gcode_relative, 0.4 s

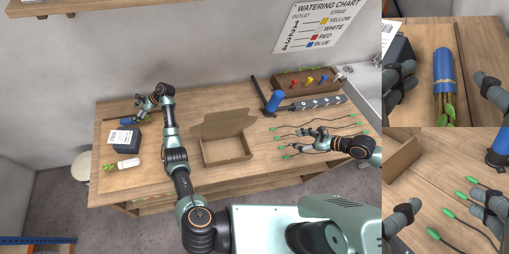R 463 -229 134, 48 57 -67, 77 -64 0, 59, tips 0 -39 145, 12 38 146, -12 38 146. L 624 564 106, -7 76 -65, 100 9 0, 70, tips 0 44 146, 12 -43 147, -12 -43 147. Base. Camera 47 262 922, 52 0 -86, 1 -100 0

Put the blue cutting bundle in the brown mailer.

T1 G91 G1 X0.0 Y0.0 Z0.0 A0.0 B0.0 C0.0 S59.7
T2 G91 G1 X-0.3 Y1.6 Z-4.9 A0.0 B0.0 C0.0 S64.5
T2 M100 (thumb) 0.0 -5.2 0.0
T2 M100 (index) 0.0 5.3 0.0
T2 M100 (middle) 0.0 5.3 0.0
